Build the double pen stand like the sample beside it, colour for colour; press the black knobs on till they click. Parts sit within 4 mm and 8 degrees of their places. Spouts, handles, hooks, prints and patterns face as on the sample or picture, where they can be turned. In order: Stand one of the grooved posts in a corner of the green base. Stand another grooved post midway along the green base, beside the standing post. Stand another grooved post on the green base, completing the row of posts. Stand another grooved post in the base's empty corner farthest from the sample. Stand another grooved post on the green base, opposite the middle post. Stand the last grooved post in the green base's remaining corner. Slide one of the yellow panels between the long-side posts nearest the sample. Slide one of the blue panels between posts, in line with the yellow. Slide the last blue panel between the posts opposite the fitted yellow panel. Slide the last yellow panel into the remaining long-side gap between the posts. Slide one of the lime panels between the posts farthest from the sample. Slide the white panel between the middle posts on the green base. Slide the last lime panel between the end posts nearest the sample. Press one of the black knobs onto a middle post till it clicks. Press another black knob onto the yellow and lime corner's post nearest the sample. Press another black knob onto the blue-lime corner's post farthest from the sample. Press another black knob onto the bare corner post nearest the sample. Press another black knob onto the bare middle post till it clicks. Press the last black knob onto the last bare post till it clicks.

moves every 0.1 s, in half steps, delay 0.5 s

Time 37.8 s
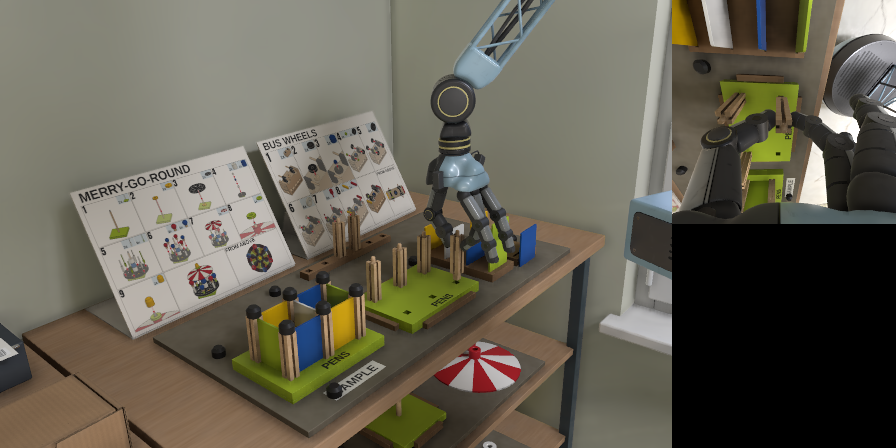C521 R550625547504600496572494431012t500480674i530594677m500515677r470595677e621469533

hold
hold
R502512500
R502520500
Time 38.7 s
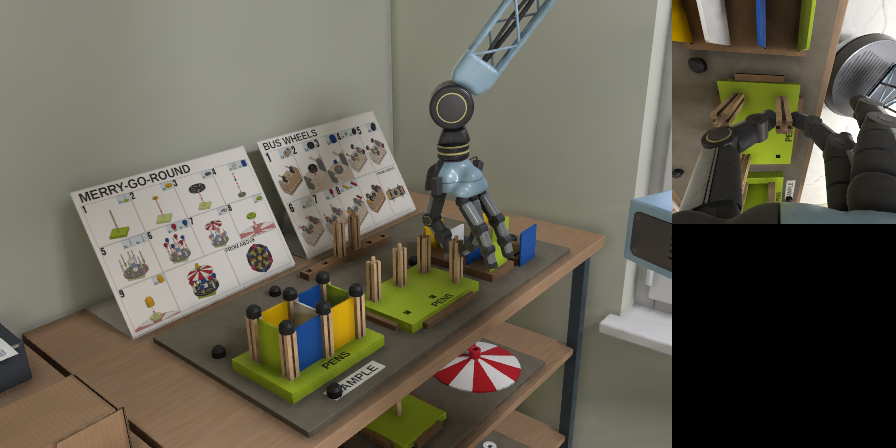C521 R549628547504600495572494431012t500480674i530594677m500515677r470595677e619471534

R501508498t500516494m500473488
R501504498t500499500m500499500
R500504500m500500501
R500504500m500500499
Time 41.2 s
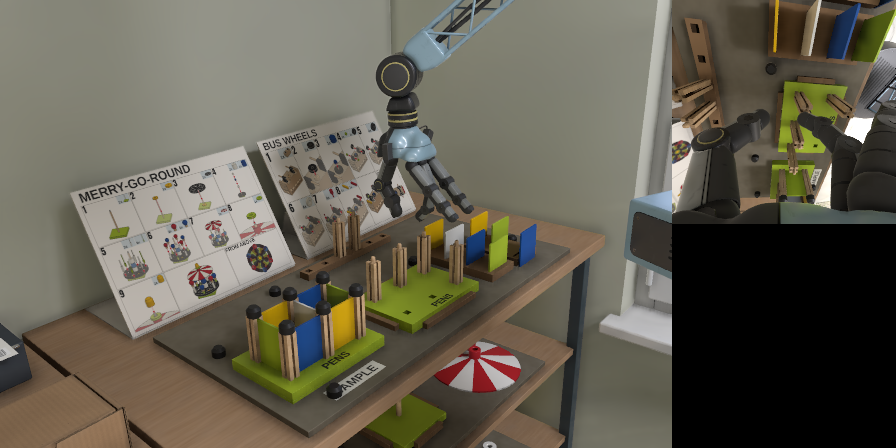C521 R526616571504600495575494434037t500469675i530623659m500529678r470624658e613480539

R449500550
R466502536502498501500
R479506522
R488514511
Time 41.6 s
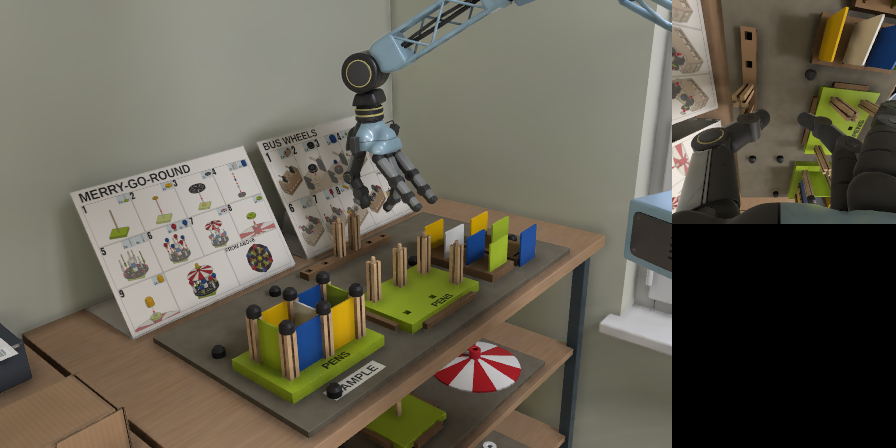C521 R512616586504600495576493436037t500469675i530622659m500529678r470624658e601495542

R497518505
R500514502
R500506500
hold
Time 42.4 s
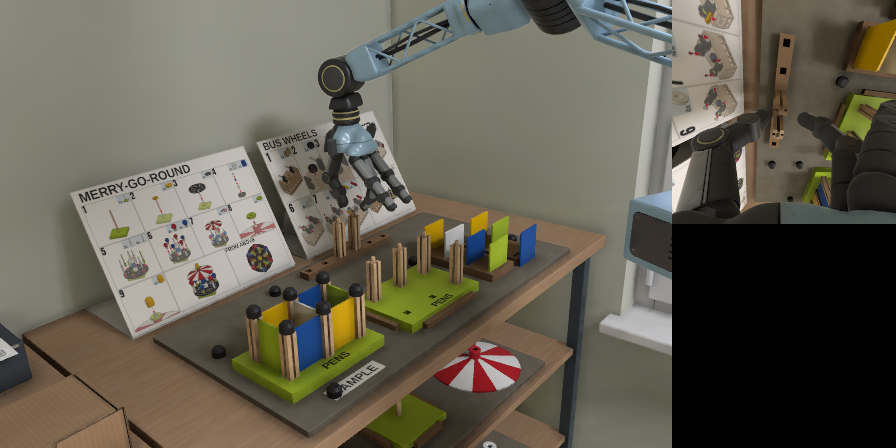C521 R500620598504600496577495437037t500469675i530622659m500529678r470624658e589511542

R498548500
R499546502t500504500i500503497m500496500
R502534500t500504500m500496500
R500522500t500504500m500496500
Rt500504500m500496500
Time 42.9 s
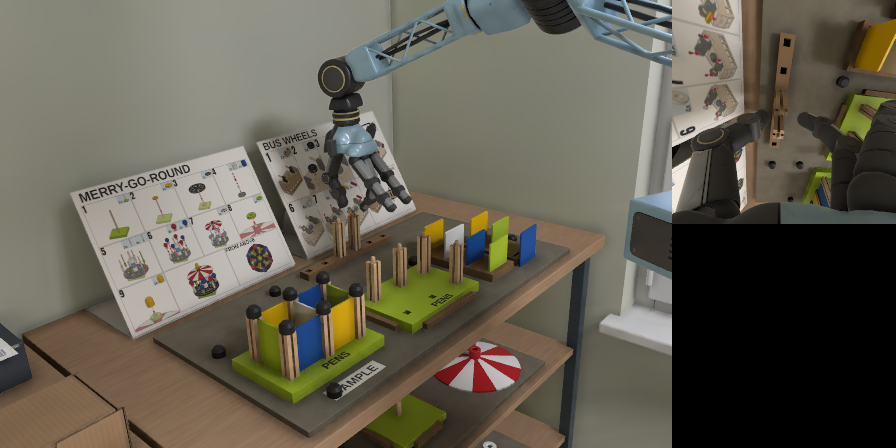C521 R500620598504600497577495437037t500469675i530622659m500529678r470624658e589511542

R500504500t500504500m500496500
Rt500504501m500496501
R502500500t500504501m500496501
Rt500499500m500499500
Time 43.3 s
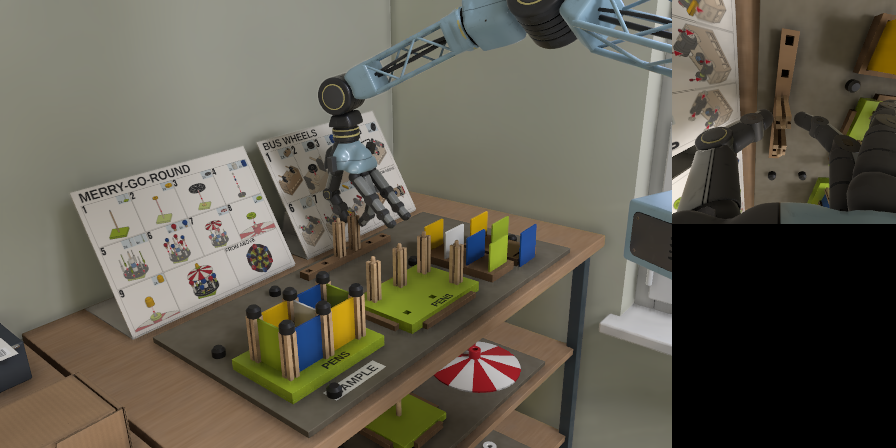C521 R500630598504600496577495437027t500474675i530621660m500524678r470624658e587517543

Rt500512495i500502498m500481491r500499501
Rt500524488i500498501m500463479r500495504
Rt500533482i500495504m500453469r500492507
R500496500i500494505r500492506
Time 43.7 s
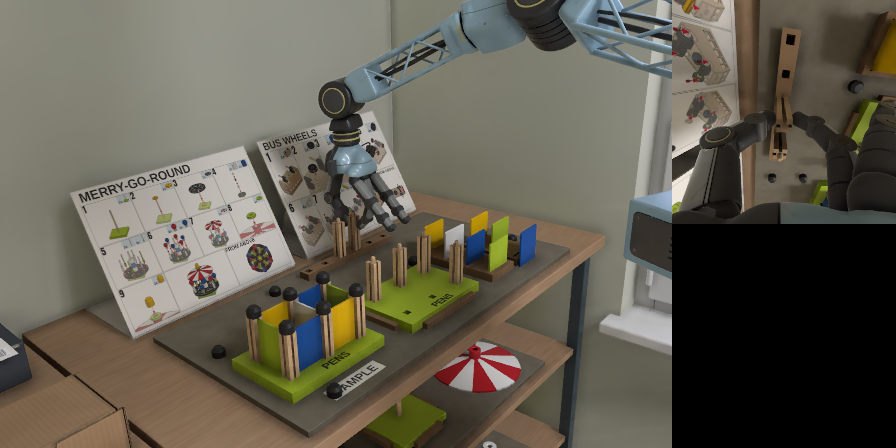C521 R500631598504600496577495437018t500478676i530621660m500519678r470624658e587518543

R500482500i500495503m500453470r500492506
R501460498t500531484i500496502r500492506
R507430488i500496502r500492505
R513408476i500492505r500493505e532426496
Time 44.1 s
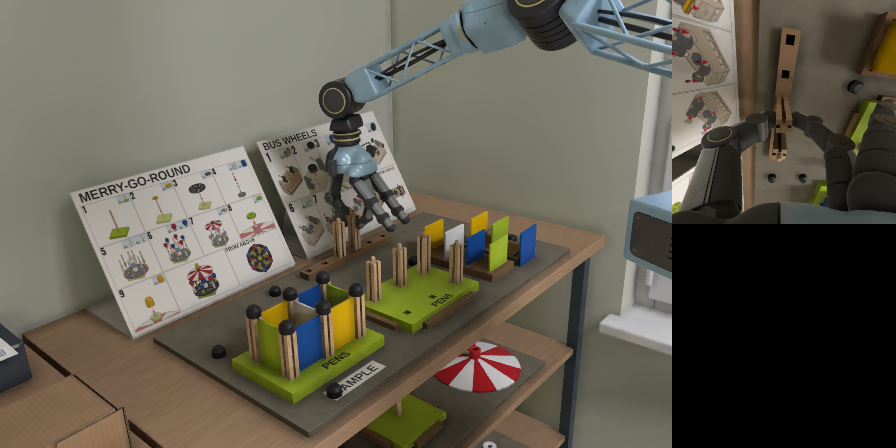C521 R500631598504600497577495437014t500479675i530620661m500517677r470623658e587518543

R522402457500502500500i500492505e544410493
R534410440i500492504r500496502
R541422426500502500500i500496502r500501499
R547434418498504499500i500497501r500502499
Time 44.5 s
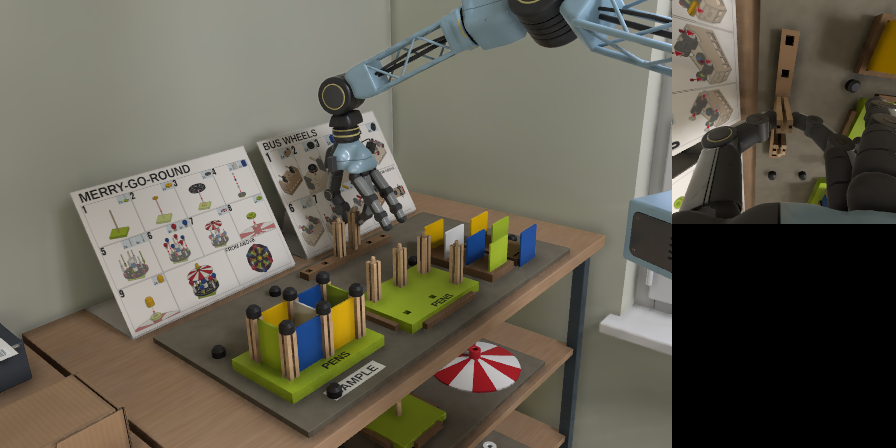C521 R500628598504600497577495437012t500481674i530610669m500516677r470612667e588515543

R551458409498504499500i500496502r500498501
R556480403498504499500r500497501
R557494399i500496501r500499500
R557498399498504499500r500498501
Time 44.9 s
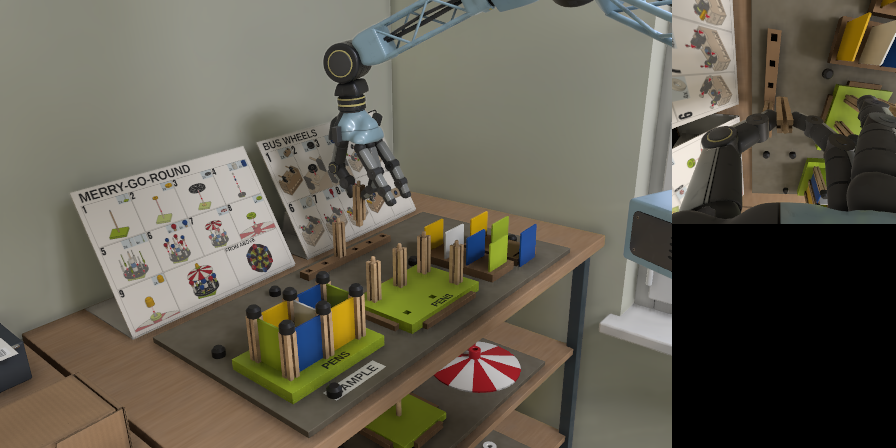C521 R504610590504600497577496436012t500481674i530601674m500516677r470605672e596497541

R555500399498504499500i500499500r500495502
R555502399498504500500
R552512402498504500500
R550526411498504499500r500496502
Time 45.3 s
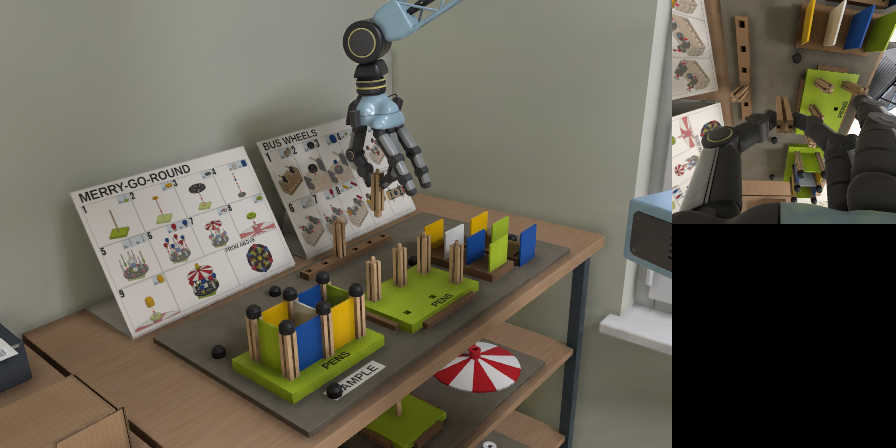C521 R514600572504600498575496434012t500481674i530597676m500516677r470603673e607477535

R542554428
R531576445498502499500
R522586464
R511578479
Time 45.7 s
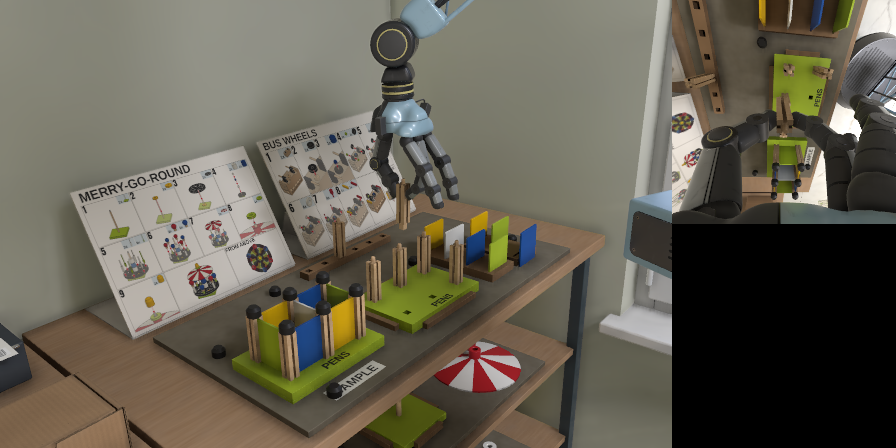C521 R526600551503600498573496432012t500481674i530594676m500516677r470599674e614463527

R506556490
R501534496
R500518500
R500510500
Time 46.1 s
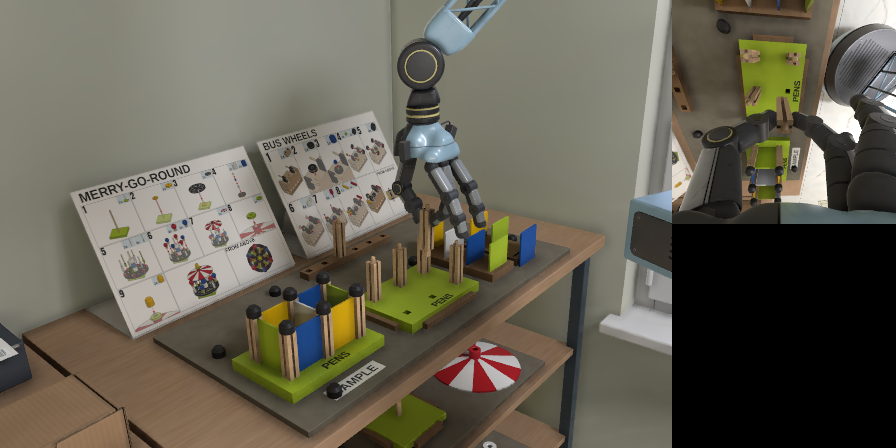C521 R534607537504600497572496431012t500481674i530594676m500516677r470596676e613460524

R500504502
R502502500
hold
hold
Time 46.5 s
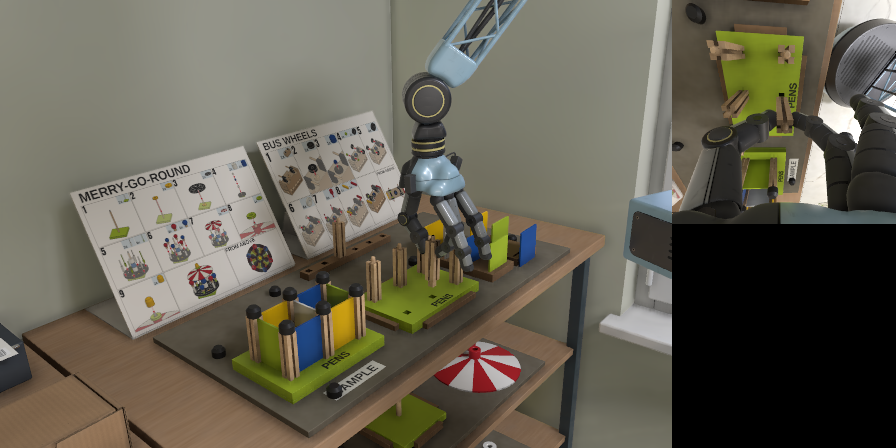C521 R536622533504600497571495430012t500481674i530594676m500516677r470595676e608466527

R500500500
hold
hold
R500508502498500499500
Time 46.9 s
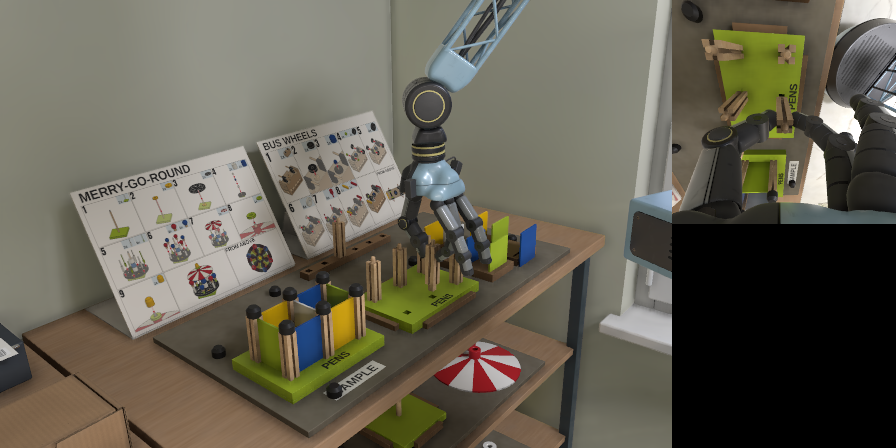C521 R536624533504600497572495430012t500481674i530594676m500516677r470595676e608467527

R501514504496498499500
R501516504496498499500
R500512500
R497510497
R497510497
hold
R500502500
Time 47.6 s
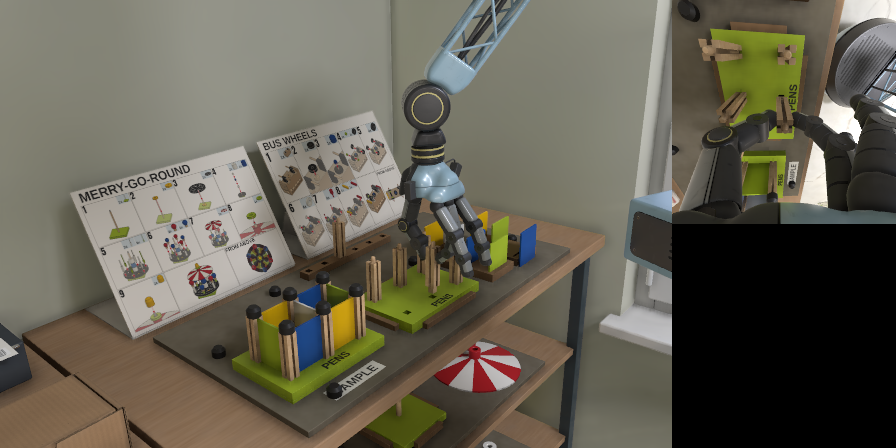C521 R536625533505600495572493431012t500481674i530594676m500516677r470595676e608468529

hold
hold
R502510501
R502518501
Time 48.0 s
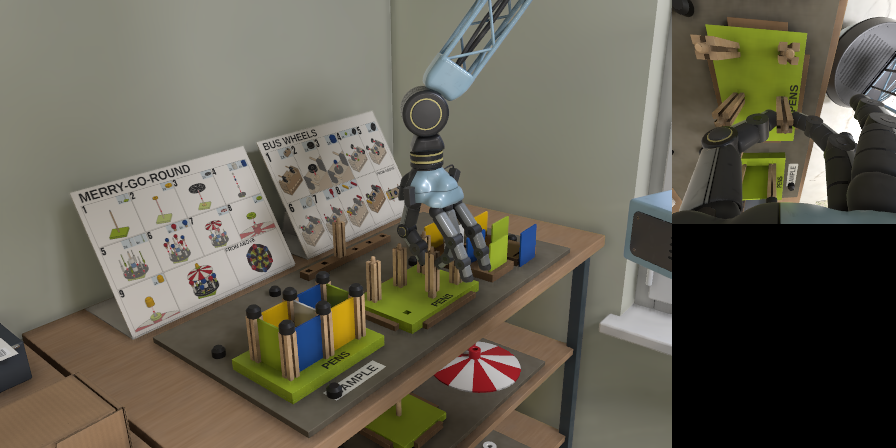C521 R535628533505600494572493431012t500481674i530594676m500516677r470595676e607471530

R502524500
R500526500
R500520500
R500512500
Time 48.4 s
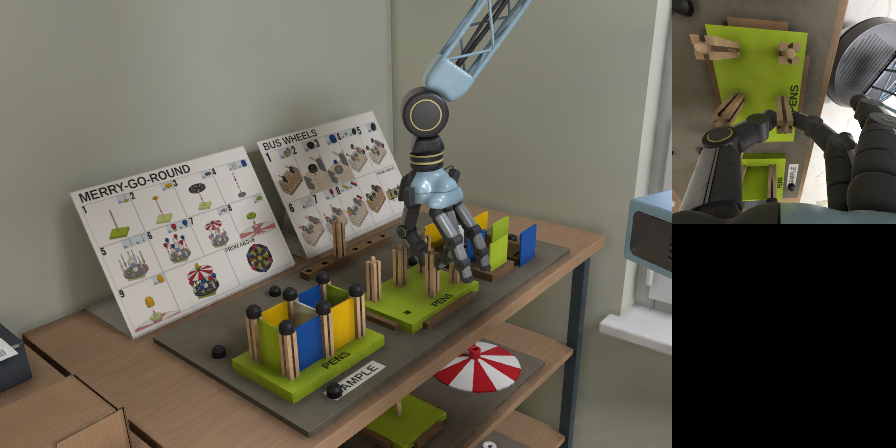C521 R535628533505600494572493431012t500481674i530594676m500516677r470595676e607471530

hold
hold
R500508500t500516493m500474488
R500504500t500499500m500499500
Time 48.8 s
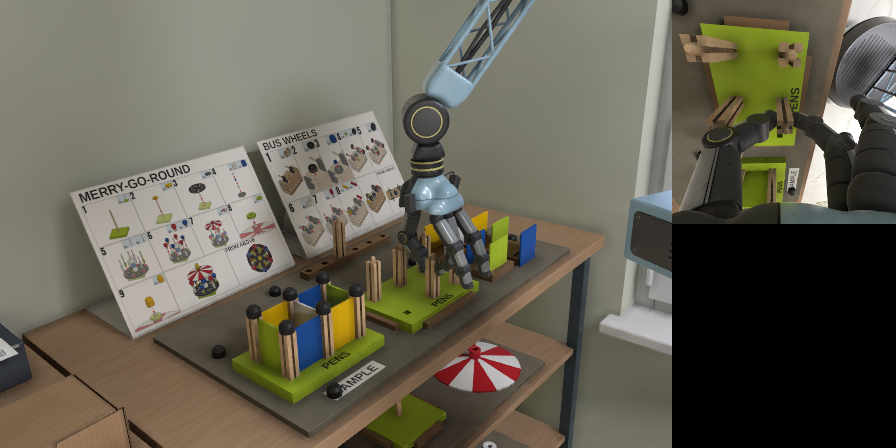C521 R535631533505600494572493431012t500482674i530594676m500517677r470595676e605473531

R500502500m500499500
Rm500499500
Rt500499500m500499500
Rm500500499
Rt500495500i500502499m500504499r500502499
R500496500t500490501i500515492m500510500r500515492
R500484500t500489501i500520489m500510500r500517491
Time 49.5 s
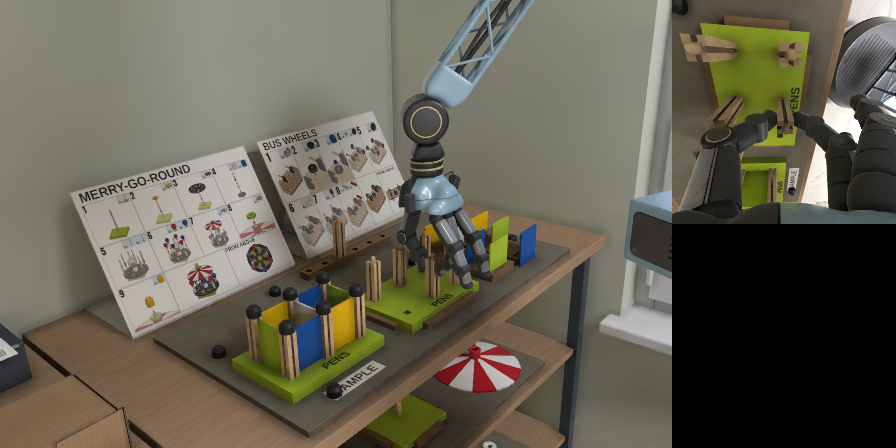C521 R536631533505600494572493431016t500480674i530594676m500519677r470595676e605473531

R500468500t500494501i500517490m500506501r500516490
R500448500i500514490r500514490
R499440504i500511491r500512490
R490444517i500509493r500509492
R475462533
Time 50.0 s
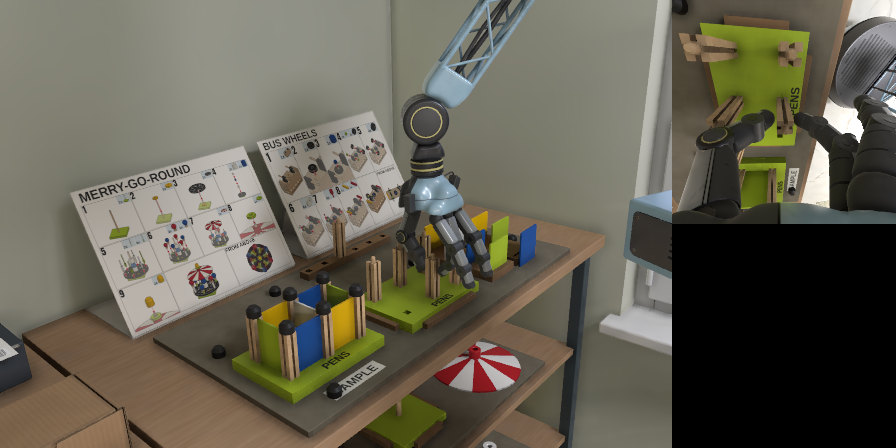C521 R536631533505600494572493431029t500473675i530603672m500525677r470603672e605473531

R455482557500500500500r500503498
R440496573
R432500583
R431500588502502501500
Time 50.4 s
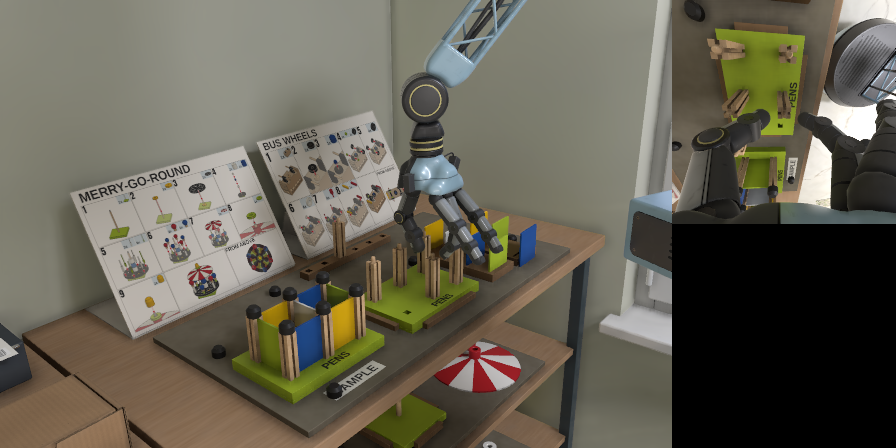C521 R535620534505600495572493431037t500469675i530621660m500529678r470620660e609467528

R429500588
R429500588
R429502588
R431502588504500501500
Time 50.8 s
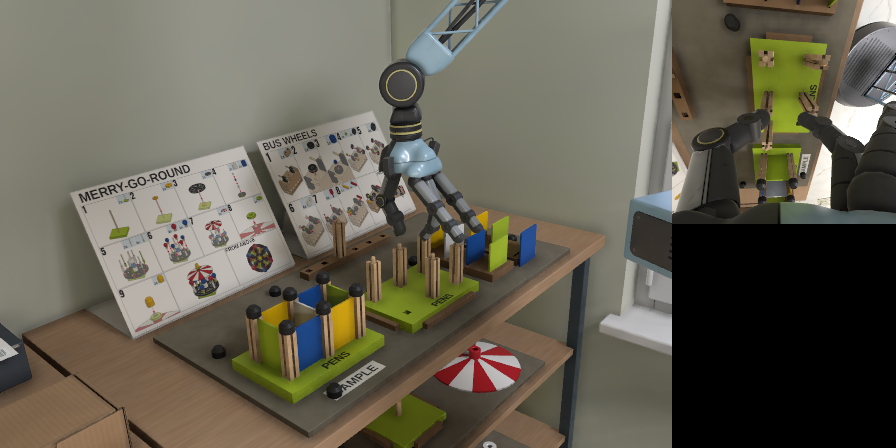C521 R525617546505600494572493431037t500469675i530625657m500529678r470625657e609471531

R433500585
R436500580504502501500
R442500571
R453500557
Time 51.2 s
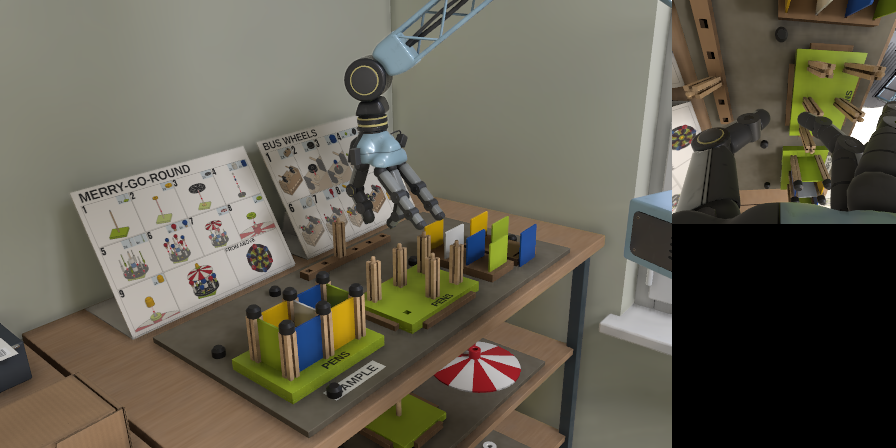C521 R511616564505600494572493431037t500469675i530625657m500529678r470625657e601483536

R467502541
R478506526
R489516513
R495520503502500501500
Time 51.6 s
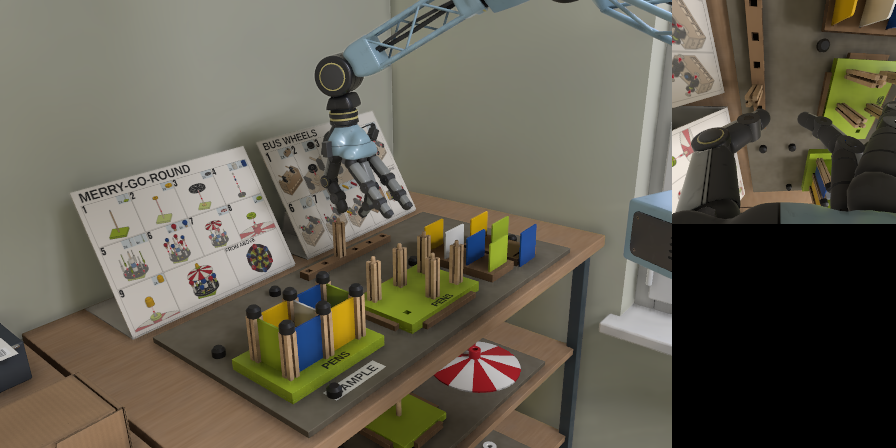C521 R498617581505600495571493430037t500469675i530625657m500529678r470625657e591498538

hold
R500504500
hold
hold
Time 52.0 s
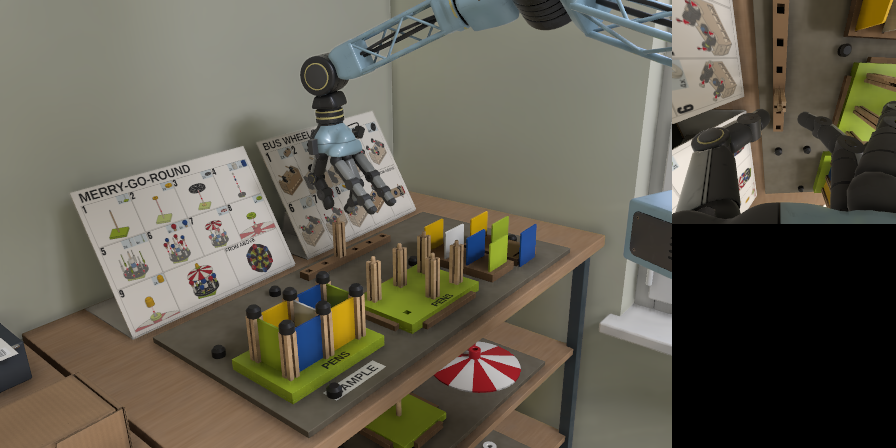C521 R491617589504600495571494430037t500469675i530625657m500529678r470625657e583509538

hold
R502518500
R502538500t500503500m500496500
R502552500t500504500m500495500
R500546502
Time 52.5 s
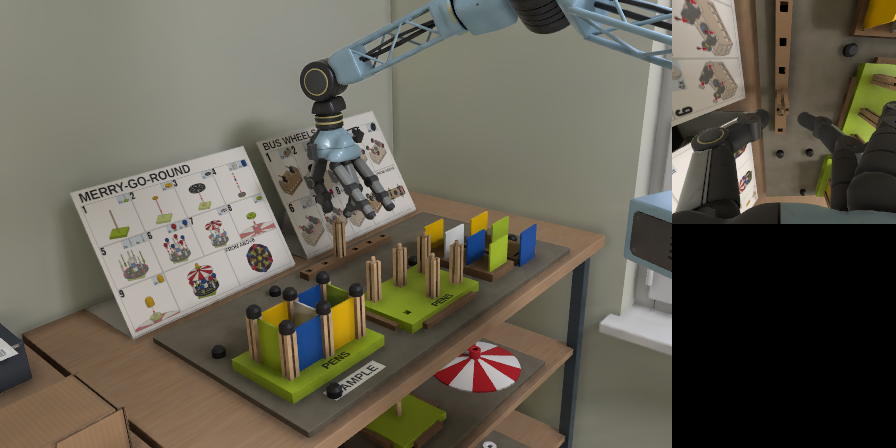C521 R491620589504600496571495430037t500469675i530625657m500529678r470625657e583510538

R502534500t500504500m500495500
R500520500t500504500m500495500
R500508500m500495500
Rt500504500m500495500
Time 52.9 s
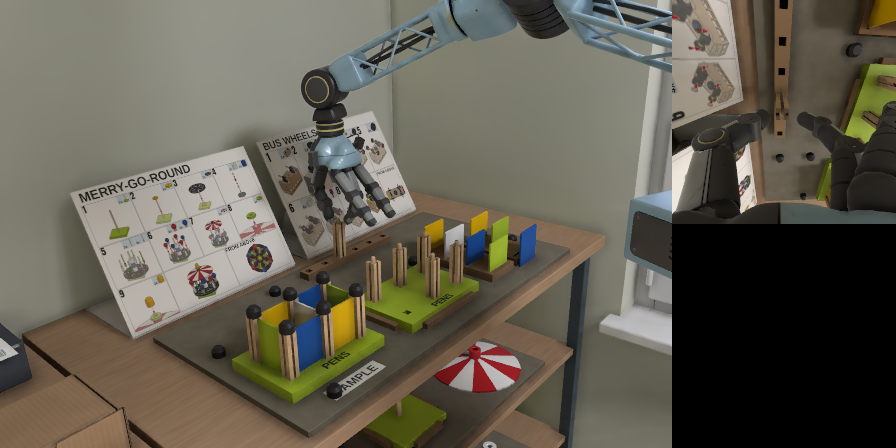C521 R491625589504600496571495430034t500470675i530625657m500527678r470625657e582512538

R502502500m500495500
Rt500504500m500495500
Rt500499501m500499500
Rt500511496i500498502m500481492r500498502
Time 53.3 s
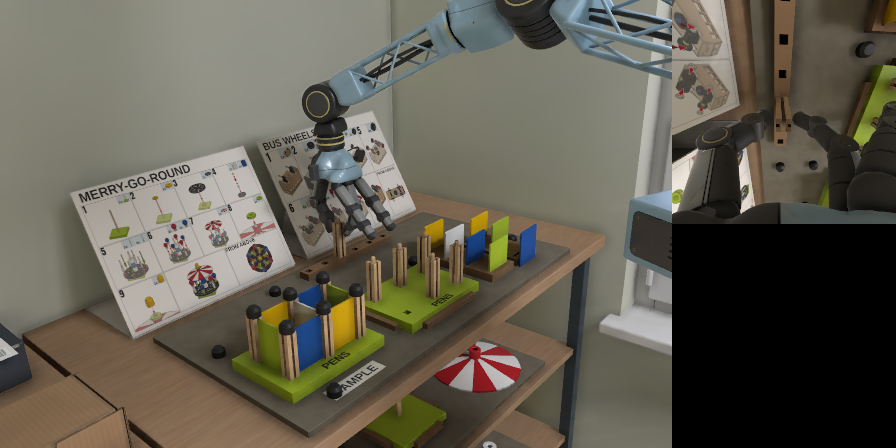C521 R491631589504600496571495430025t500474675i530625657m500522678r470625657e581517539

Rt500524489i500494505m500463479r500495504
Rt500533482i500492506m500453468r500491507
R500496500i500492506m500455470r500492506e505504505
R500480500t500533484i500492506m500454470r500492506
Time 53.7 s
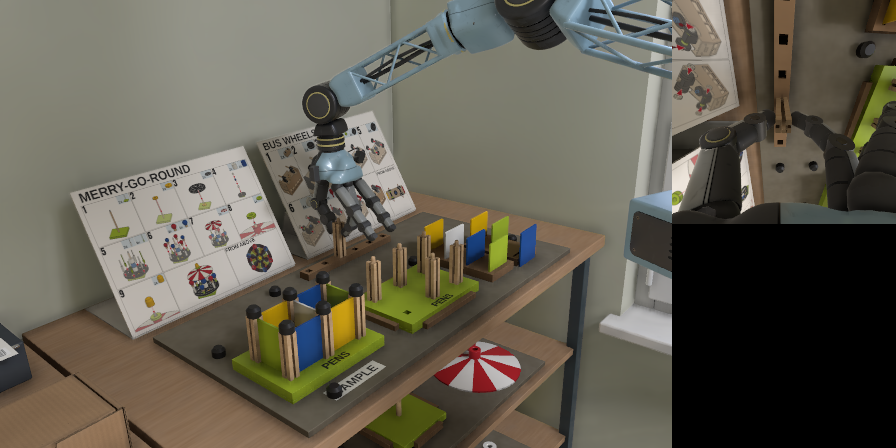C521 R491632589504600496571495430017t500477676i530625657m500518678r470625657e581517539

R502460500t500532484i500492505r500492505
R504428491i500492505r500492505
R509406477i500492505r500492505
R520400456i500492505r500492505
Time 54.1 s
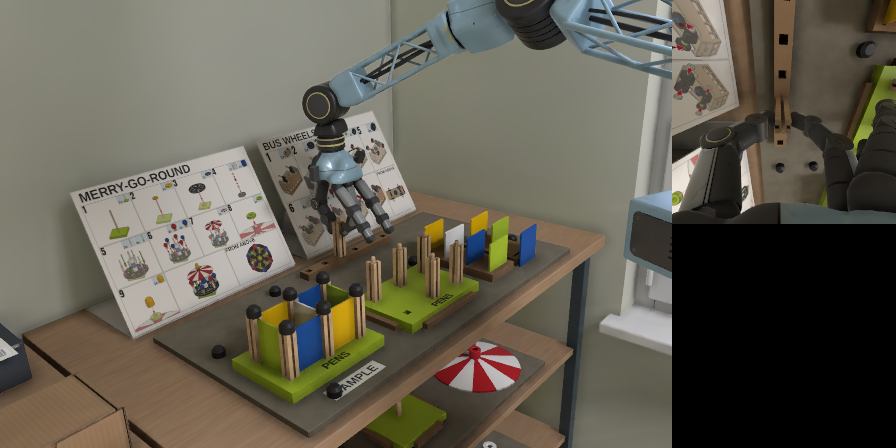C521 R491632589504600496571495430012t500479674i530617663m500515677r470617663e581517539

R530410439i500492505r500492505
R536428421i500492504r500492504
R541444409
R542468398
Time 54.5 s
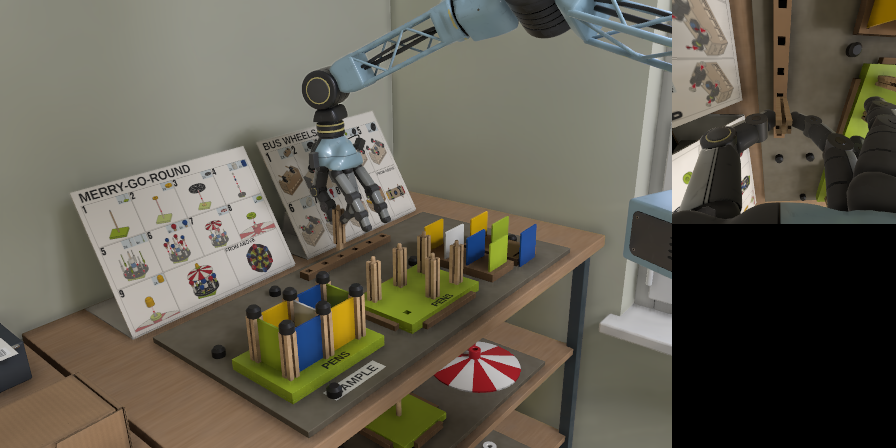C521 R492621588504600497571495430012t500480674i530608669m500515677r470608669e583512539

R546486396i500497501r500497501
R547498393
R547500393
R547500393e529448474
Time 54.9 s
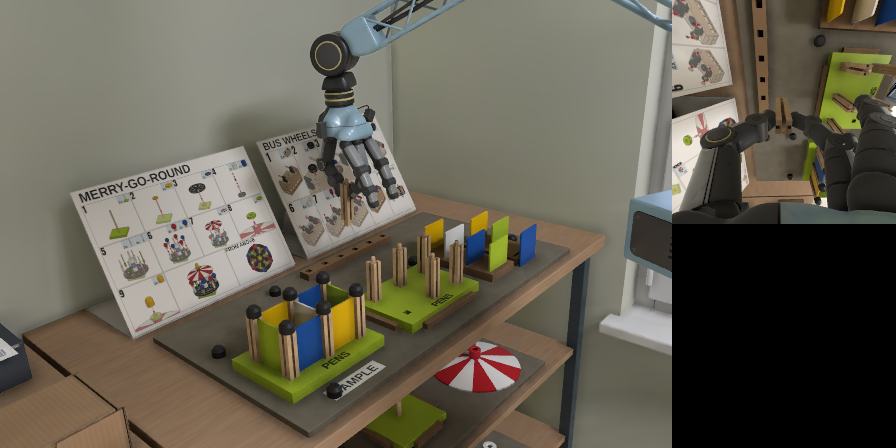C521 R498604575503600497571496430012t500480674i530598675m500515677r470598675e592491536

R545502394e526452473
R544508398e517458471
R541520403e507466471
R535546417e492486484
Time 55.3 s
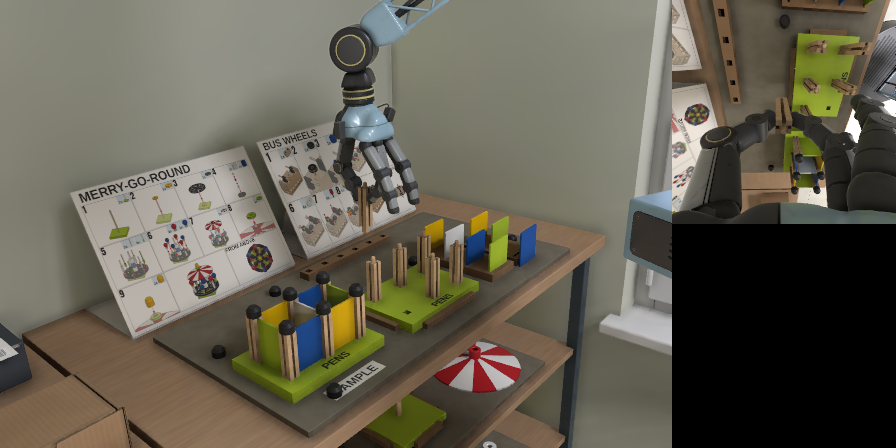C521 R506601556504600498571496430012t500480674i530595676m500515677r470595676e600474529

R529568435
R518580456
R510576475498498500500
R505556488
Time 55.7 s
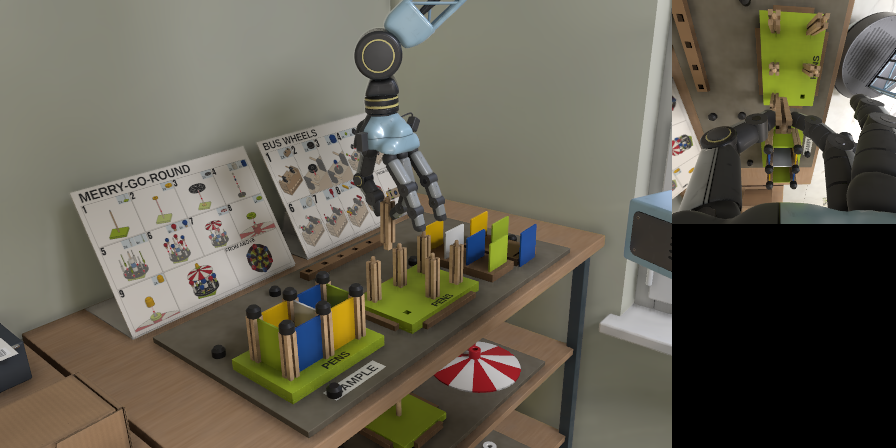C521 R515602534504600498571496430012t500480674i530595676m500515677r470594676e604463523

R503536495
R500518498
R500510500
R500506502
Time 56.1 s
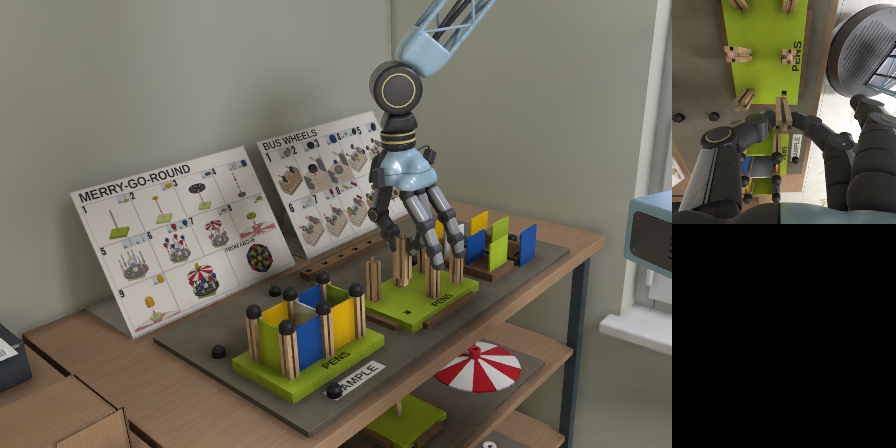C521 R521616519504600497571495430012t500480674i530595676m500515677r470594676e600463521

hold
hold
R500500500
hold
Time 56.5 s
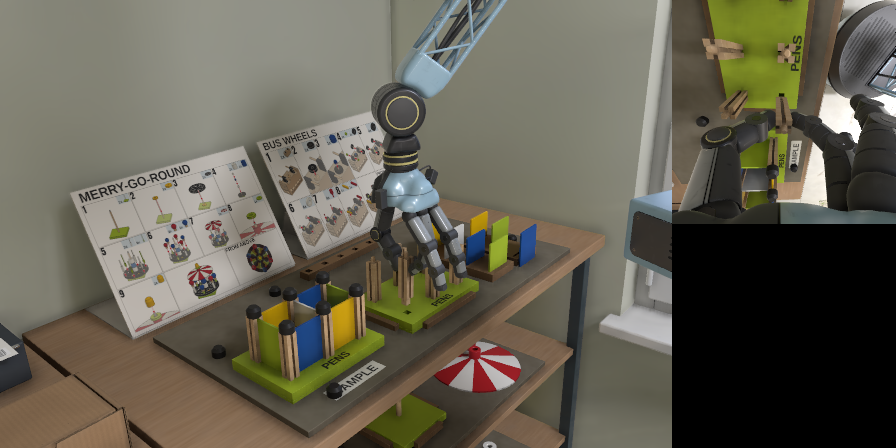C521 R522623518504600497572495430012t500480674i530595676m500515677r470594676e596468523

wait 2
R502508500500500498500
R504518499499500496500
R502520500
R498514499
R499510496
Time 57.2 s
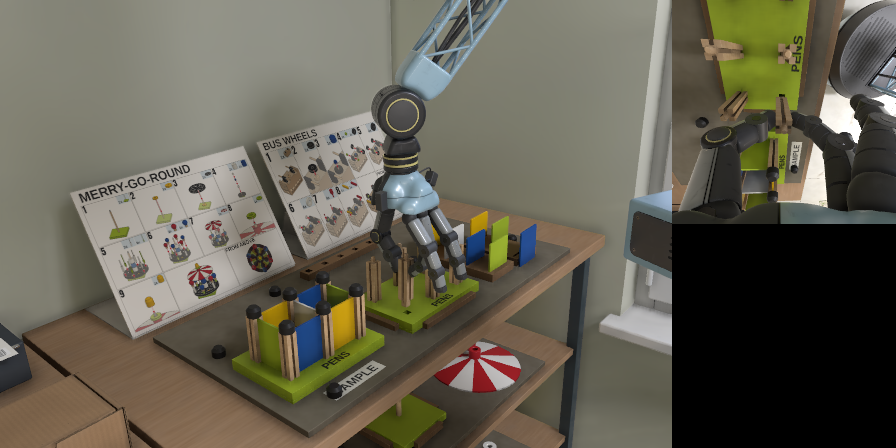C521 R522624518504600497572495430012t500480674i530595676m500515677r470594676e596468523

R499510496
hold
hold
hold
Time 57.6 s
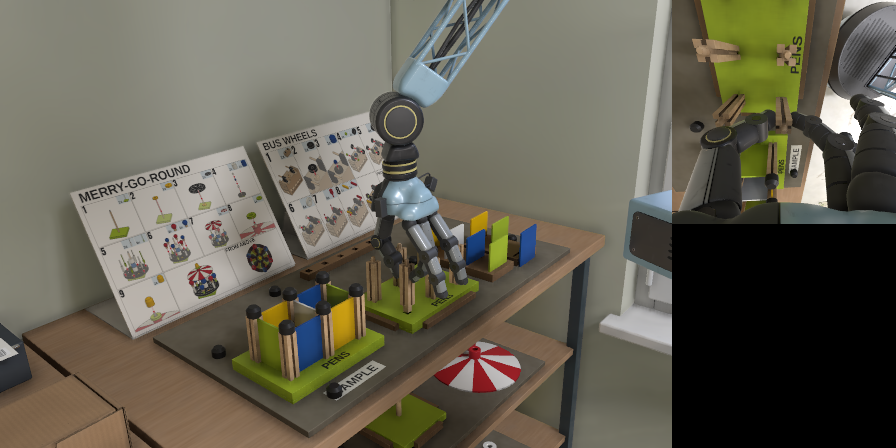C521 R522627518505600496571493430012t500480674i530595676m500515677r470594676e595470524

R502512500
R502520501
R502526501
R502528501
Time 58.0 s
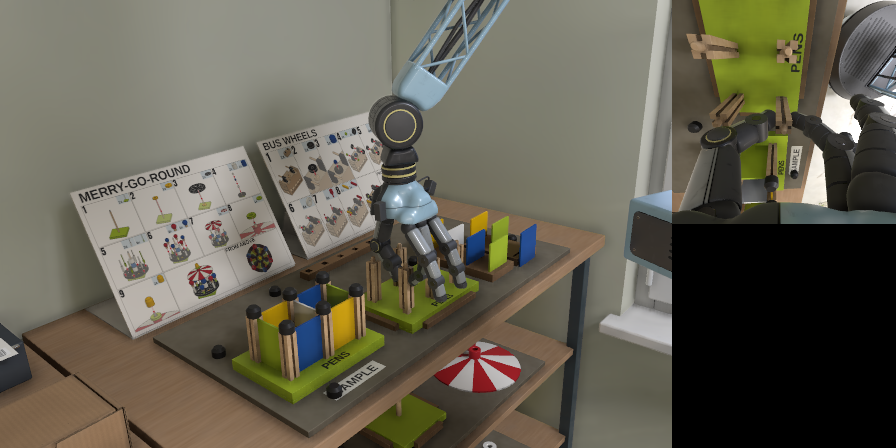C521 R522628518505600496571493430012t500480674i530595676m500515677r470594676e593471524

hold
R502516500
hold
hold
R502510500t500516494m500474488
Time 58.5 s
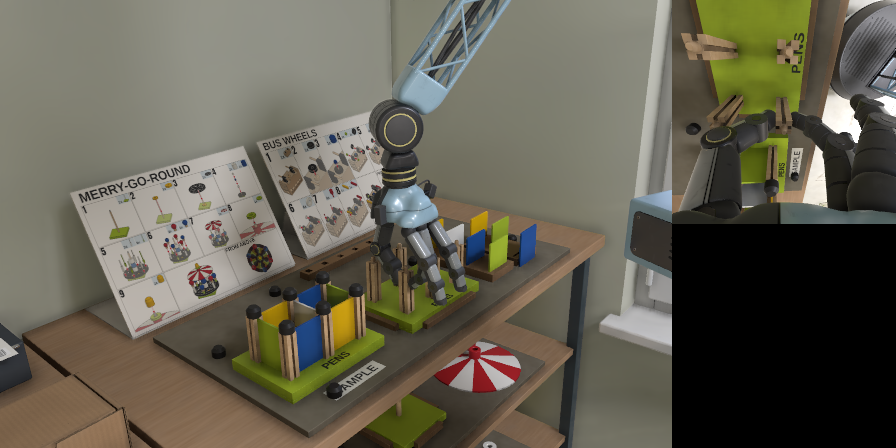C521 R522631518505600496571494430012t500480674i530595676m500515677r470594676e592473524

R502504500t500501500m500499500
R502504500t500499500m500499500
Rm500499500
Rt500500499m500499499
Rt500500499m500500499
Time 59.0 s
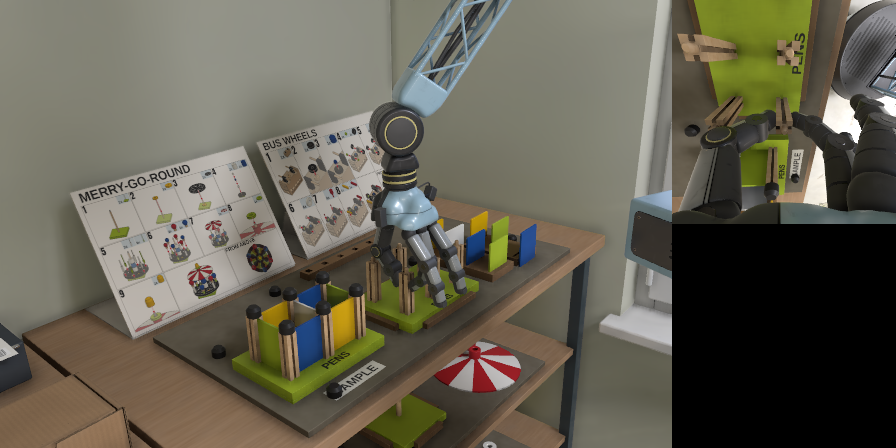C521 R522631518505600496571494430012t500480674i530595676m500515677r470594676e592473525

Rt500496500i500502499m500504500r500502499
R500494500t500490501i500515492m500512500r500515492
R500482500t500488501i500520489m500512500r500517491
R500466500t500493501i500520488m500507500r500516490
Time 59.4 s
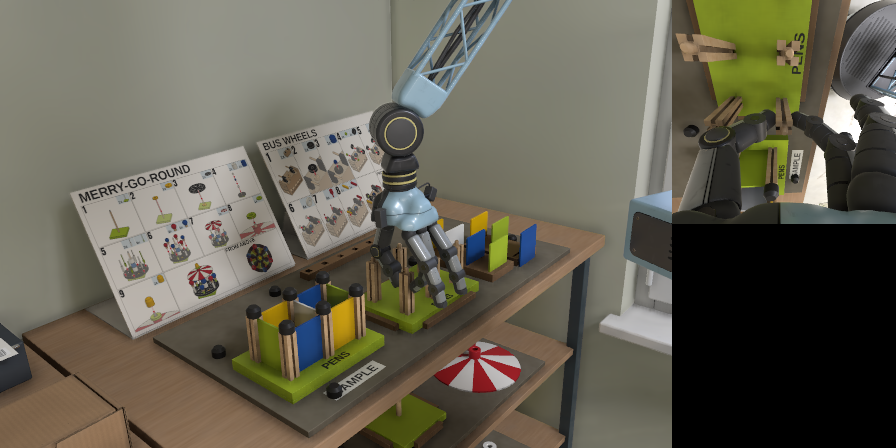C521 R522632518505600496571493430017t500478674i530595676m500518678r470594676e592473525

R500448500t500498501i500515489m500502501r500515489
R503440505t500501501i500510492r500513491
R506446517i500507494
R508462525498500499500r500505496
hold
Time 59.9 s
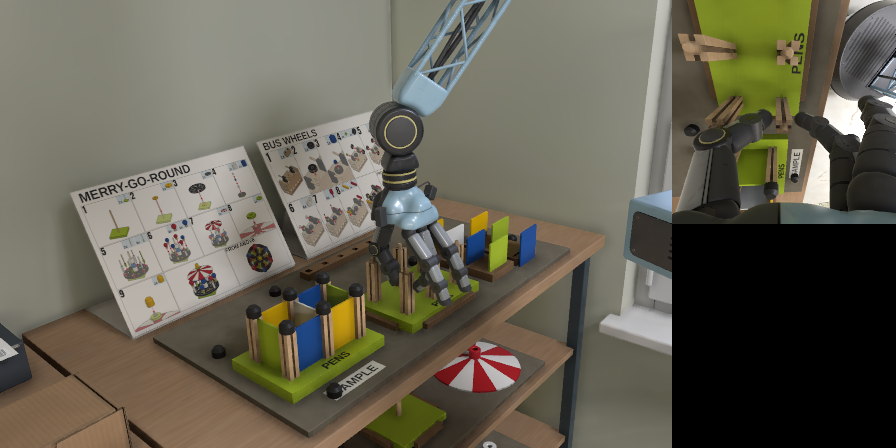C521 R522631518505600496571493430030t500472675i530603672m500525677r470603672e593473524

hold
R500500498
hold
hold
